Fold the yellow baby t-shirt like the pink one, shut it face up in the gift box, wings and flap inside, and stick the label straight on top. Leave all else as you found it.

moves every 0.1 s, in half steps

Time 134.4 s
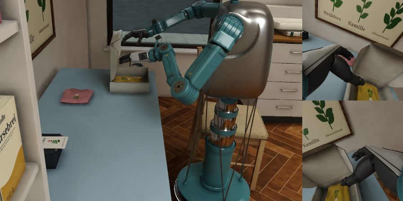C526 R469625700459547422411500546083t515498624i521596625m504596626e575577740 L473625622452547574584500555082t515502624i521405625m504405626e537628534

R486492486500508500500t501497500i500503500m500503500 L484492514500490500500t501503500i500497500m500497500
R488492484500506500500t500493499i500505500m500508500 L486492514498492500500t500507499i500494500m500492500
R490494486500506500500t500497500m500503500 L488492514500494500500t500503500i500498500m500497500
R490494486500506500500t500493499i500506499m500507500 L490496512500496500500t500506499i500494499m500493500
R492496488500506500500 L492498512500496500500t500504499
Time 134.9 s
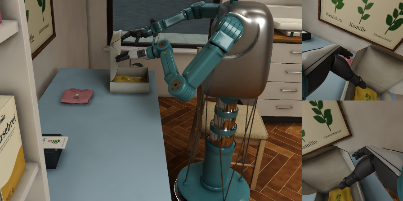C526 R465623696455547424414500551096t515490624i522604625m504604626e573578740 L469624625448547571580500559096t515510624i521397625m504396626e535629541

R492498488 L492496512500496500500
R494498488500502500500 L492496510500496500500
R494498488500502500500 L492498510
R496498488 L494500510500498500500
R496498494
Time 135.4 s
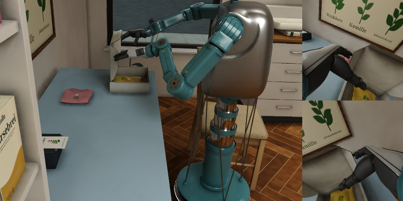C526 R464623693454547425415500553096t515488623i522606624m504606626e572580739 L467623628446547569579500562096t515512623i521394624m504394626e533629546

hold
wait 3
R502500498 L500500502
R502500496 L502500504
R504500494 L502500506
R504502494 L504500508
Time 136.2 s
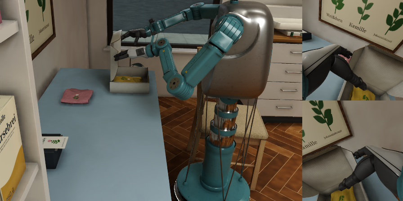C526 R464623692454547425415500553096t515488623i522606624m504606626e572580739 L468623628446547569579500562096t515512623i521394624m504394626e533629547

R506502492 L504500508
R506500492 L506500510e496498506
R508500490 L506500510
R508500488 L508500512
R508502488 L506502512
